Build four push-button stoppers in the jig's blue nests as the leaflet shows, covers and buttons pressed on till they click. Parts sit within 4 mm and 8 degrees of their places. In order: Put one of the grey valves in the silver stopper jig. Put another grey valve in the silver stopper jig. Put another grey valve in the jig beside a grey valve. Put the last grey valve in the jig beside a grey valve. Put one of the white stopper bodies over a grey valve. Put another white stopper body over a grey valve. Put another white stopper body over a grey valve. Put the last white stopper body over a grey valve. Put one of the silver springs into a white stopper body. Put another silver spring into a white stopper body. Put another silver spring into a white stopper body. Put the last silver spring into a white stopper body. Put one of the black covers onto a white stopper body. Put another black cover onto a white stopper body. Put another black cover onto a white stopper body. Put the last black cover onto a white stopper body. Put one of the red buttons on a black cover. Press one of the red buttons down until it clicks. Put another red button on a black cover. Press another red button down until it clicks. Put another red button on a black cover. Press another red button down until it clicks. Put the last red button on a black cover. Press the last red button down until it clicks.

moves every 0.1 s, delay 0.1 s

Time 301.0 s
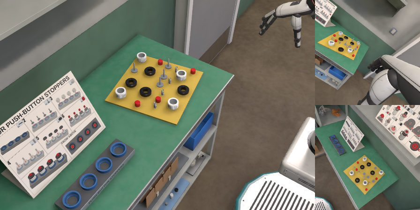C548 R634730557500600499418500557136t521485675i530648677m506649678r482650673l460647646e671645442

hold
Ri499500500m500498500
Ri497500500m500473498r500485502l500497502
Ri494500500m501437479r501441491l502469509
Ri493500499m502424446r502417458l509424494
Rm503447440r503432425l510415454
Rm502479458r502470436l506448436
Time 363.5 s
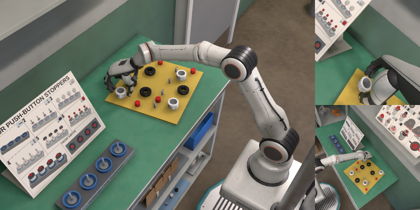C548 R456792533499600500407499536063t521524677i533609678m509608677r486557594l470556585e570693470

hold
Rt500504500i500498501m500498501
Rt500506500i500496501m500496501
Rt500506500i500495500m500495500
Rt500505500i500494500m500494500
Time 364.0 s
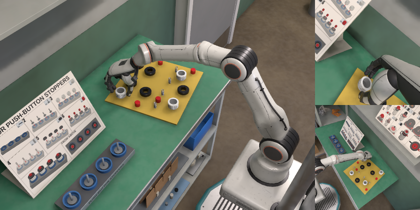C548 R457792533499600501407498536058t522528677i533607679m509607678r486557594l470556585e571693470

Rt500504500i500494500m500494500
Rt500504500i500494500m500495500
Rt500504500i500494500m500494500
Rt500500499i500498500m500499500
Rt500505499i500497499m500498499r500500499l500500499
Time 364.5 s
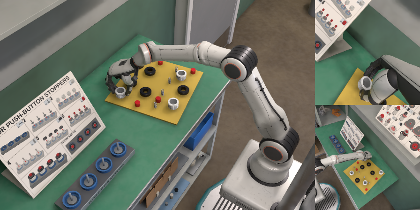C548 R457792533499600501407498536044t522533677i534599679m509599678r486557594l470556585e571693470

Rt500511498i500496499m500496498r500500496l501500496
Rt501514498i499494499m500494498
R501498500t501513497r500500496l501501496
R501495500t501514497i499493498m500493498r500500496l501501496
R501487500r500500496
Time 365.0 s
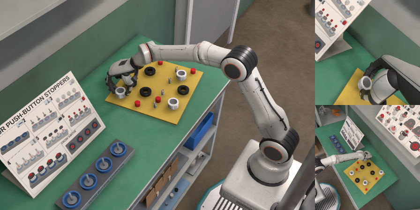C548 R457792533499600501407498536042t521534677i533598678m509598678r486557590l470556581e571693470

R501478498r500501496l500501497
R501466493r500501496l500501497
R501458485
R500459472r499501496l500501497
R500468460
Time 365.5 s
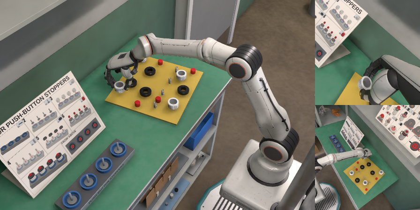C548 R457778530498600501407498536042t521534676i534598678m509598678r486557584l470558575e574689466

R499479451
R499488448r500502498l500501499
R499495446
R499497445499500500500
R497499446t502513498r499502499
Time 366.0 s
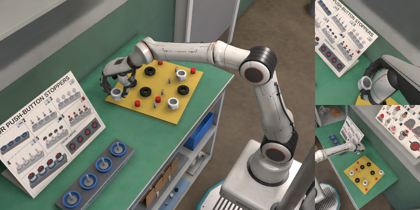C548 R456768504498600501407498536042t521534676i534598678m509598678r486559580l469559573e582682454

R495499446
R493499446
R491499447
R489499447
R487499448
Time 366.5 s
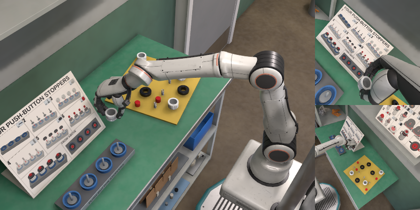C548 R453768475498600501407498536042t522534677i534597678m509598678r485561579l469560572e586679445

R486498449499500500500
R485498449
R483499449
R482499451500500500500
R482499451
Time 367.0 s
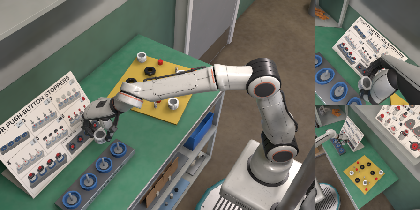C548 R445768446498600501407498537042t522534677i534597678m509598678r485561579l469560572e580681438

R481499451499500501500
R481499451
R481499451
R480499450
R480500451
